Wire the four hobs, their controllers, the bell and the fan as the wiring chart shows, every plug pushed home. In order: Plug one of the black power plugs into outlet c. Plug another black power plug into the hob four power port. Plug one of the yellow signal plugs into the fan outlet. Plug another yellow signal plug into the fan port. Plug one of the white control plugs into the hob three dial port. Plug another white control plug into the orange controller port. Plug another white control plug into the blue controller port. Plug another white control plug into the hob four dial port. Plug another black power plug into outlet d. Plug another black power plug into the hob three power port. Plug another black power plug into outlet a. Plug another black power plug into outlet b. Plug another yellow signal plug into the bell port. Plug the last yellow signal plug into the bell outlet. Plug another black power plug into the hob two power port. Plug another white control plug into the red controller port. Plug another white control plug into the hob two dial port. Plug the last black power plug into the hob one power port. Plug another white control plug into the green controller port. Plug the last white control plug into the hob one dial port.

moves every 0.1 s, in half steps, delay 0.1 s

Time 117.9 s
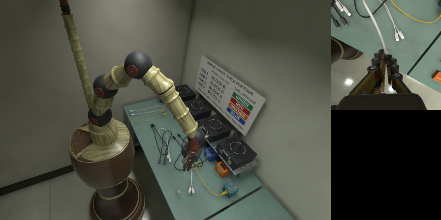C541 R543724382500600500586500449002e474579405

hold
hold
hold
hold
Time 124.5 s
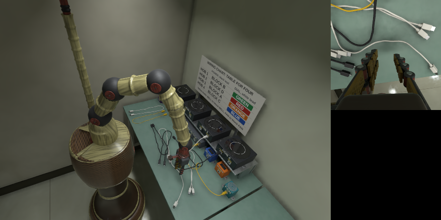C541 R538764402499600500533500406040e494600409

hold
R498488500
R498474500500502498500
R497464492500508498500
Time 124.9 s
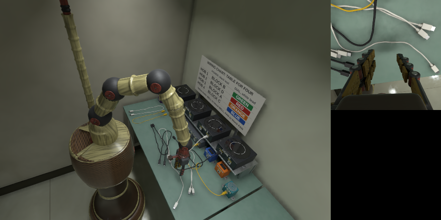C541 R538764402499600500533500406049e494599409

R494466478500518500500
R495474458500532500500
R496484438500550500500
R495496426500562500500
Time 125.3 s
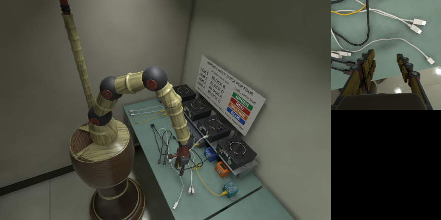C541 R538757395500600500515500401049e489595405

R493506426500570500500
R491512430500572498500
R491516434498574498500
R490522437498572500500
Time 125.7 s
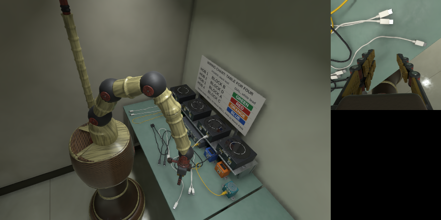C541 R537759380501600501464501407049e489598395

R490528437498570500500
R492534438498564498500
R490536447498552498500
R491534461498538500500
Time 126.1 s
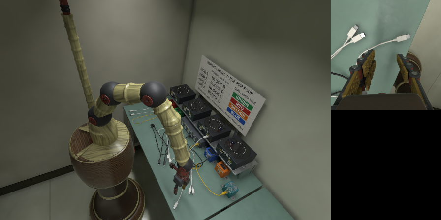C541 R535767366501600500424500435049e491605386

R494528478498524500500
R497520492498512498500
R496508498
R496498500500500500500
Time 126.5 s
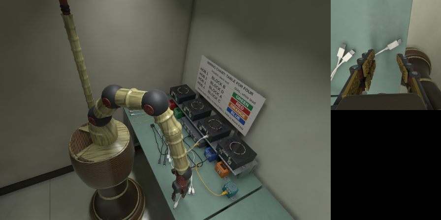C541 R535773362501600499415500448049e493609384

hold
hold
R498498498500508500500
R498496496498520498500
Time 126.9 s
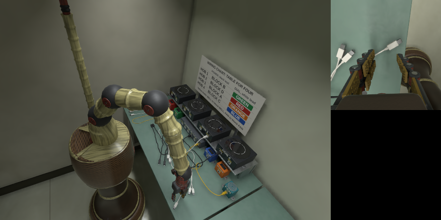C541 R535772362501600499414500448049e493609383

R498494494498536498500
R498492494498552498500
R498492494498568500500
R498492494498576500500
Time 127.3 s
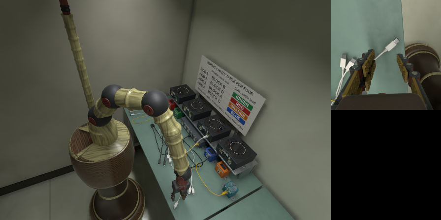C541 R535772360501600497403500477049e492609383

R498492494496576500500
R496494494496572500500
R498496494498560500500
R498498496498548500500
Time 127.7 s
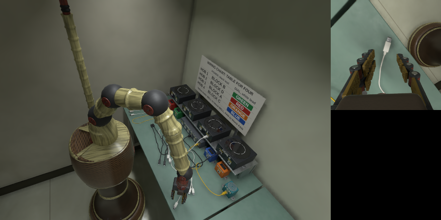C541 R534771359498600495405500530049e492609384

R498502498498534500500
R498504500498520500500
R498502502
R496498502500502500500
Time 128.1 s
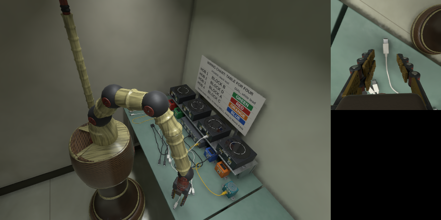C541 R535772358497600495414500550049e493610384

hold
hold
R496514498502500498480
R496534498
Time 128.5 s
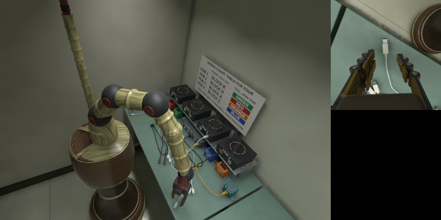C541 R534773358497600495414500551049e493611383

R494548498502500498500
R498548498
R498540500
R498526502500500498500
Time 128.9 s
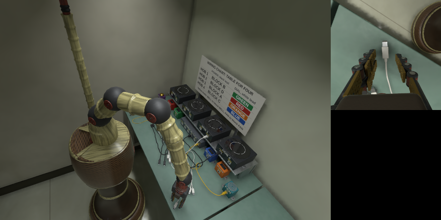C541 R534783357497600497414500551036e497619380

R498510502
hold
hold
R496498500500500500470
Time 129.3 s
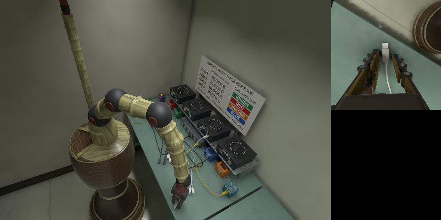C541 R534786357498600497414500551030e497621380

hold
hold
hold
hold
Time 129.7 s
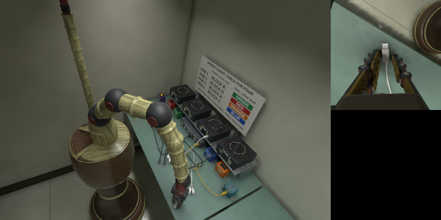C541 R534786357499600497414500551020e497621380

R498496502
hold
hold
R498486502500498500500
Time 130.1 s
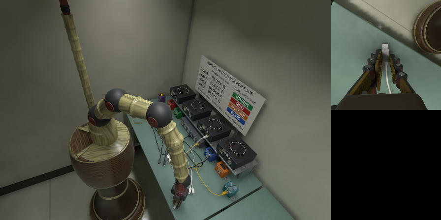C541 R534786357498600497414500551015e497621380

R500468502500494500500
R509446507500484500500
R519426519500468500500
R534418530500452500500
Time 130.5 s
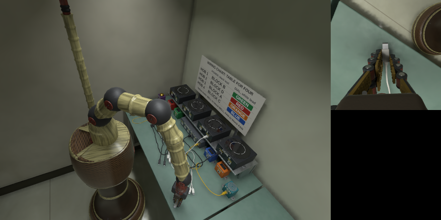C541 R535779358499600497410500543015e494613383

R545422537500442502500
R553432542500436502500
R557442544500432500500
R557456546500430500500
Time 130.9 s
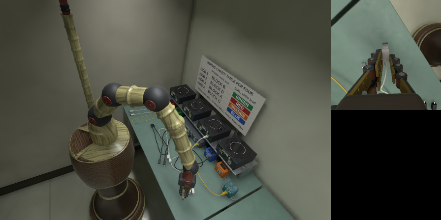C541 R544765365500600496400500507015e494606390

R559466548500428500500
R560476550500428500500
R559484548500426498500
R559492548500426498500
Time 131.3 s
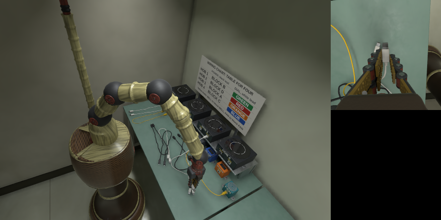C541 R557758375501600496410499456015e496604397

R559500548500428500500
R558510550500428500500
R559516548502426498500
R557526548502428498500
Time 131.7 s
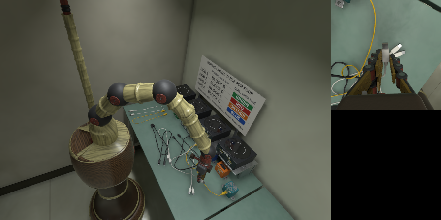C541 R572759387503600497452499412015e504611404

R555532546500428498500
R555540546500430498500
R555548546500432498500
R553556542502438498500
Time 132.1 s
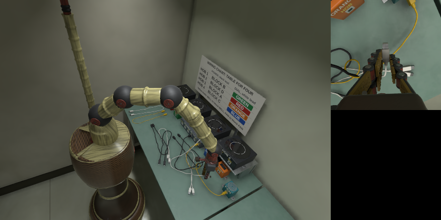C541 R585767396504600500503500400015e512623408

R551556539502444496500
R544548533500456496500
R540536527500470496500
R536518524500482498500
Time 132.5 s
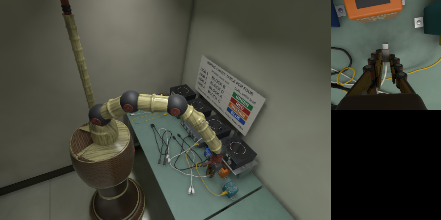C541 R595778403504600502537500407015e518634411

R531504520500492498500
R521498513
R508496505
hold
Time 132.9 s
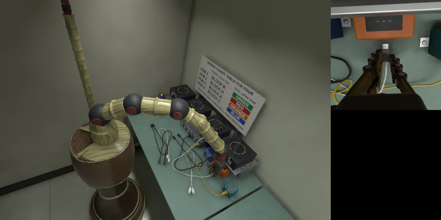C541 R602781407504600502544500410015e521640413

hold
hold
R504496504500498500500
R513496507
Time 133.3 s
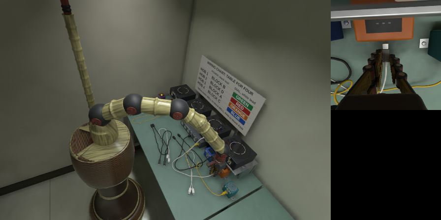C541 R602781407505600502544500410015e521641413

R519496511500498500500
R519496513
R513498509
hold
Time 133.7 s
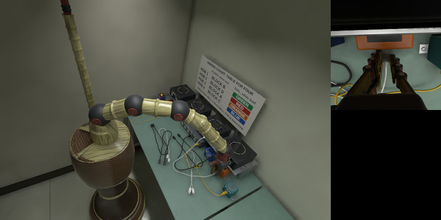C541 R605781409503600502545501411015e522644414

hold
hold
R513496507
R521496513
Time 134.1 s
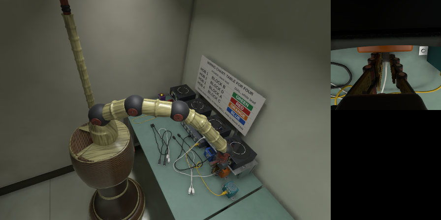C541 R606781409504600502545501411015e522645415

R521496513
hold
hold
R502496502
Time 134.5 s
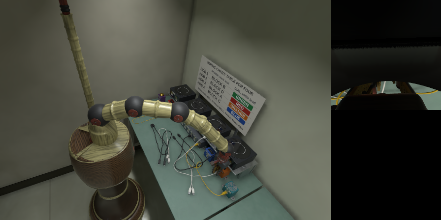C541 R607781410503600502545501411015e523647415

R494496498
R494496498
R494496498
hold
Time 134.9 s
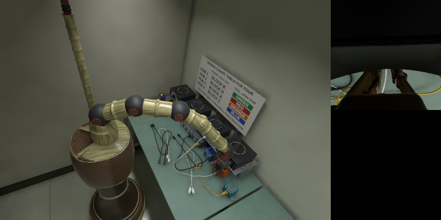C541 R607781410504600502546500411015e522645415

R494496500
R494496500500500500535
hold
hold
hold
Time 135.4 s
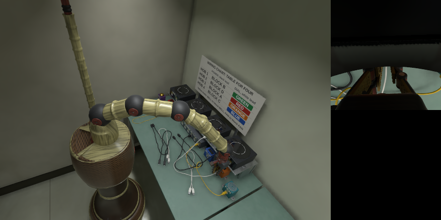C541 R607781410504600503546500411016e522644415

hold
hold
hold
hold
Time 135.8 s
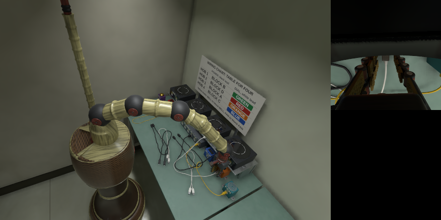C541 R607781409504600503545500411045e522644415

hold
hold
R496492500
R496480500500502500500
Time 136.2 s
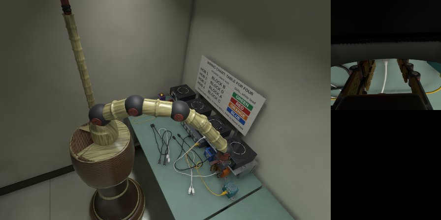C541 R607781410504600503546500411050e522644415

R494466498500506500500
R483456491500516500500
R471456482498530500500
R456460473498548502500
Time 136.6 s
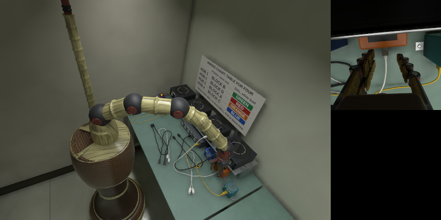C541 R605775408505600502538500407050e521639414

R445466466500562502500
R443472462500570502500
R443476464500574504500
R445482466500576504500
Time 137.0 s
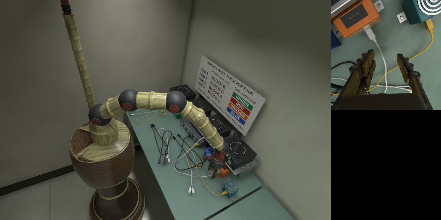C541 R592768400504600500485500401050e514626410

R445484466500576502500
R446488468502576502500
R446490468502576502500
R443494466502576504500
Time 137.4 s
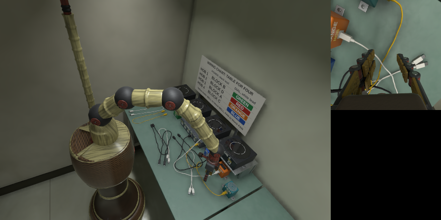C541 R583766393503600499440501420050e510620407

R443496466502574502500
R443500464500572502500
R439508464500568502500
R445512466502558502500
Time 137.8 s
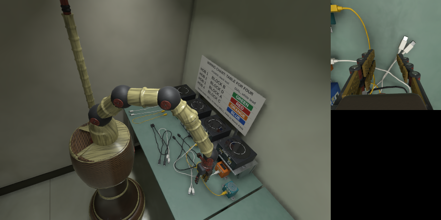C541 R571767386501600499407500463050e506616402

R450518473502546502500
R467520482500530500500
R481520491500518500500
R490512497
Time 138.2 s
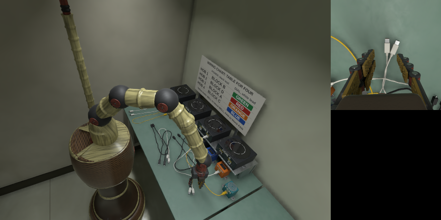C541 R563771380500600500400500492050e504616398

hold
hold
hold
hold
hold
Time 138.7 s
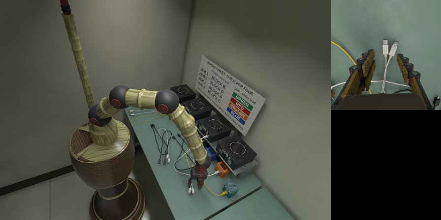C541 R562773380500600500400500494050e504617397

R501504490496502500480
R506514476494502500500
R508526465494502498500
R507534463494502498500
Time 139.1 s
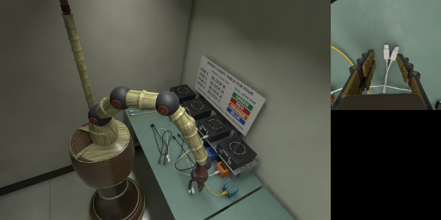C541 R563775376500600498400500495048e505619396

R504540474
R503540488496500498500
R498532498
R498520502
